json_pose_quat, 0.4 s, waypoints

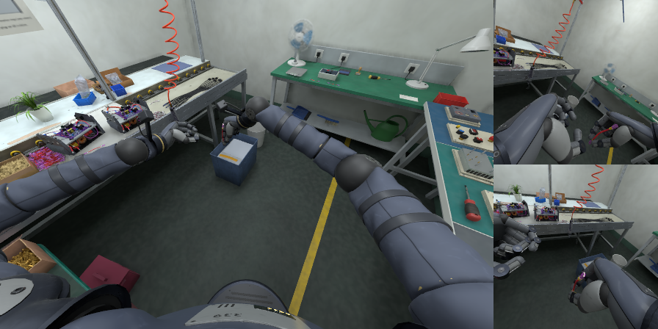R 621 147 313, -21 37 -90, 91 42 -4, 0, tips 14 39 124, 17 55 125, 7 45 63, -10 43 56, -22 42 51. L 584 227 371, 43 -79 -44, -88 -48 0, 8, tips 18 -30 107, 18 -63 108, 6 -44 74, -9 -40 66, -21 -39 60. Base. Head 6 49. Camera 127 8 744, 66 7 -75, 10 -100 0
{"right": {"position": [0.621, 0.147, 0.313], "rotation": [0.194, -0.530, -0.819, -0.100], "gripper": 0.000, "thumb": [0.014, 0.039, 0.124], "index": [0.017, 0.055, 0.125], "middle": [0.007, 0.045, 0.063], "ring": [-0.010, 0.043, 0.056], "little": [-0.022, 0.042, 0.051]}, "left": {"position": [0.584, 0.227, 0.371], "rotation": [0.270, 0.729, -0.432, 0.457], "gripper": 0.008, "thumb": [0.018, -0.030, 0.107], "index": [0.018, -0.063, 0.108], "middle": [0.006, -0.044, 0.074], "ring": [-0.009, -0.040, 0.066], "little": [-0.021, -0.039, 0.060]}, "base": [0.000, 0.000, 0.000], "head": [0.099, 0.849]}

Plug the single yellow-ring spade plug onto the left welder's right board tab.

{"right": {"position": [0.621, 0.148, 0.312], "rotation": [0.194, -0.529, -0.819, -0.103], "thumb": [0.016, 0.049, 0.121], "index": [0.018, 0.046, 0.121], "little": [-0.021, 0.041, 0.052]}, "left": {"position": [0.585, 0.228, 0.371], "rotation": [0.268, 0.733, -0.431, 0.453], "gripper": 0.009, "ring": [-0.010, -0.041, 0.064]}, "base": [0.016, 0.000, 0.021], "head": [0.106, 0.848]}
